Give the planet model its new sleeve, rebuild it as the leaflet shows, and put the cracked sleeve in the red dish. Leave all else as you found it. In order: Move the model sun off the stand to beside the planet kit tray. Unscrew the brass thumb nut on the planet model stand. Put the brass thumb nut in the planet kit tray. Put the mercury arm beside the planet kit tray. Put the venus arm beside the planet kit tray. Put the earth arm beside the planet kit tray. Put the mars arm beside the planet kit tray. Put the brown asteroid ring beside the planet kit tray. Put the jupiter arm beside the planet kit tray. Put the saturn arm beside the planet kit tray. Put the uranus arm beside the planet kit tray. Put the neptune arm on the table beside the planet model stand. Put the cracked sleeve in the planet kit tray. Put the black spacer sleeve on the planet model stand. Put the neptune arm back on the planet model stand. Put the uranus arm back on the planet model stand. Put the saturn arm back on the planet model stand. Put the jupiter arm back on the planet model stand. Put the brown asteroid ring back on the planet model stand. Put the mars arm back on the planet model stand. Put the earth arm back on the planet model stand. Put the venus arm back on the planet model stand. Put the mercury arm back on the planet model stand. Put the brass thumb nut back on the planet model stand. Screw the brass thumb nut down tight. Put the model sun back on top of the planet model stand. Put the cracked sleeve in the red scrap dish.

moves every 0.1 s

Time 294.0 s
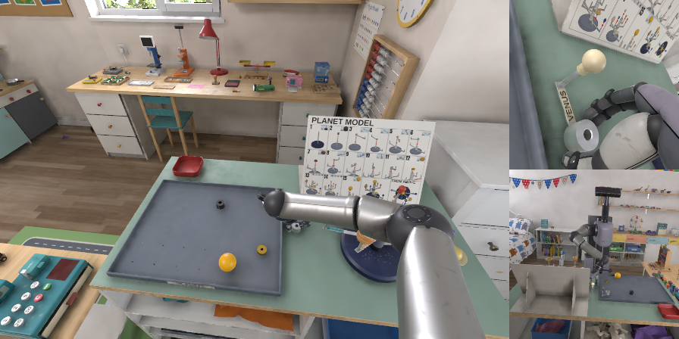C541 R535659354500600500588500548040t513513605i520566605m506566606r491533555e568584299 E492541

Rm500494500
Rt500505500i500495500
Rt500505500i500494500m500494500
Rt499505500i500494500m500494500
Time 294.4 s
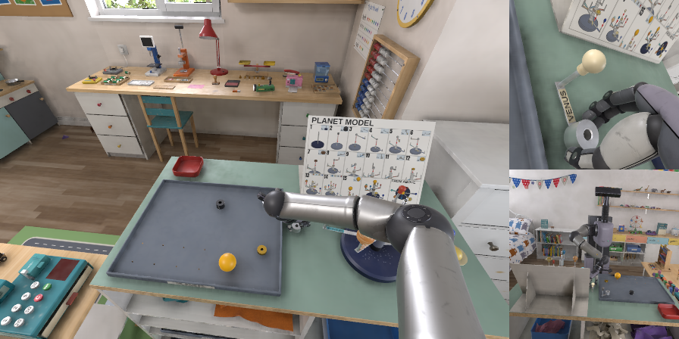C541 R535659354500600500588500548029t513518605i520560606m506560606r491533555e569584299 E492541

Rt499505500i500494500m500494500
Rt500501499i500499499m500498499
Rt501510498i500496499m499495498r500501499
Rt502519494i499492497m499492496r500500498
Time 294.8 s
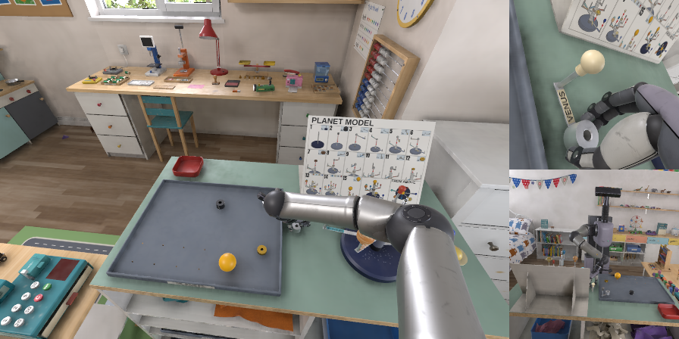C541 R535659354500600500588500548025t513519605i520557605m506557606r491534555e569584299 E492541

Rt502525492i499489497m499489495r500500497
R499497499t502523493
R499485499i498489497m500488496r500500498
R499471499t501515496i499492498m500492497r500500498e507489497
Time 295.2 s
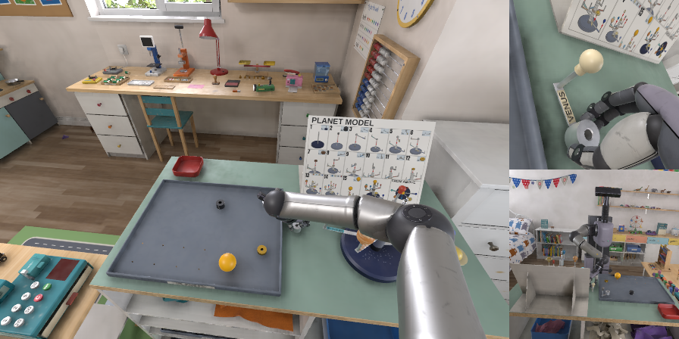C541 R535658354500600500588500548022t513521604i520556605m505556605r491534552e569584299 E492541

R499457499r500500498e510484495
R501448499t501517495i499492498m500491497r500500498e511479494
R505442497500498500500t502520494i498491497m500490496r500501498e515476491
R511441495500495500500t502522493i498489497m499489496r500501498
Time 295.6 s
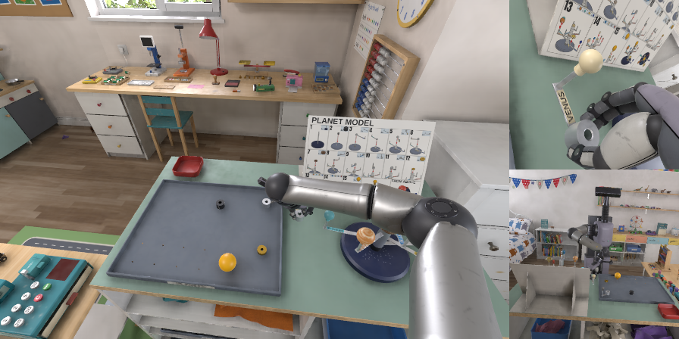C541 R536641354500600500588500548023t513521604i520556605m506556605r491534550e573577297 E492541

R523444490500490500500t502523493r500501498
R535448486500486499500
R546453483500482499500r500501499
R552457481500480500500e551499449
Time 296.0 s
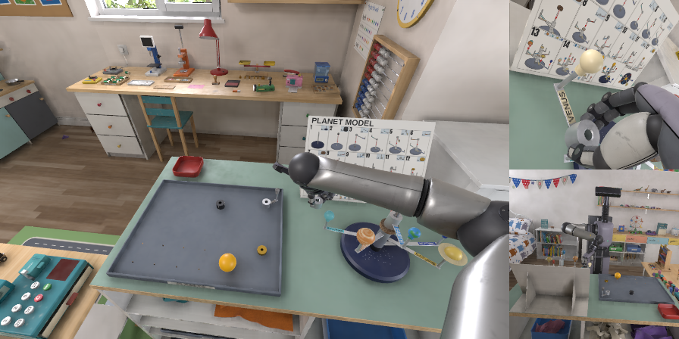C541 R547622350500600500579500561022t513521604i520556605m504556605r491535548e586569286 E492541

R554459479500478500500
R555460479500478500500
R555460479500478499500
R554461479500478499500
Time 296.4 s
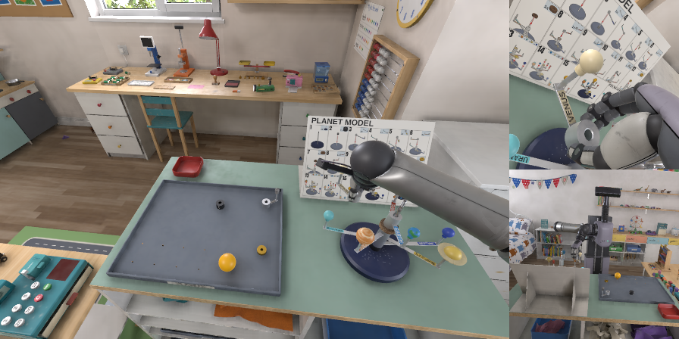C541 R567608343500600500559500580022t513521604i520556605m504556605r491536548e602572266 E492541

R553461479499478499500
R551464481499479500500
R543473484500482500500
R531484488500487500500
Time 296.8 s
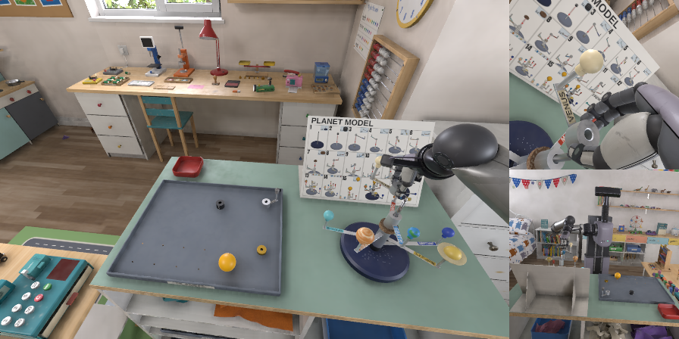C541 R586595336499600500537500593022t513521604i520556605m504556605r491536548e608579251 E492541

R517493493500492499500
hold
hold
hold
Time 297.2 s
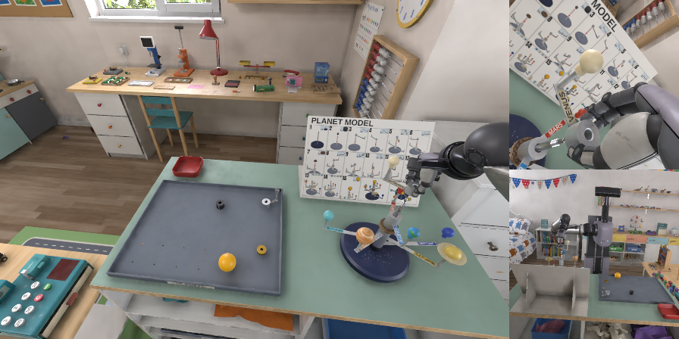C541 R591594334500600500530500595022t513521604i520556605m504556605r491536548e609581248 E492541

hold
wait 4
R498508501
R498516501
R498523500
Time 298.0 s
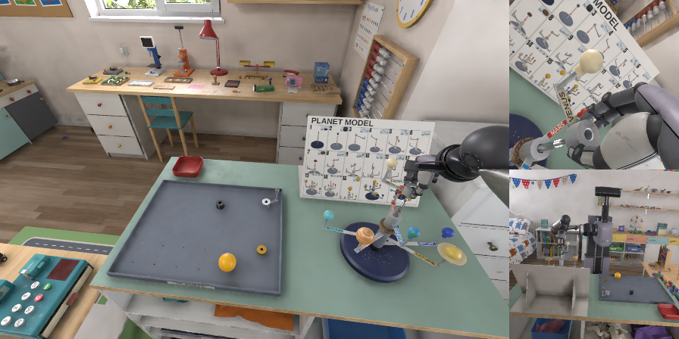C541 R590596335500600500530500595022t513521604i520556605m504556605r491536548e609581247 E492541

R499524500
R499525499
R499525499
R499527499
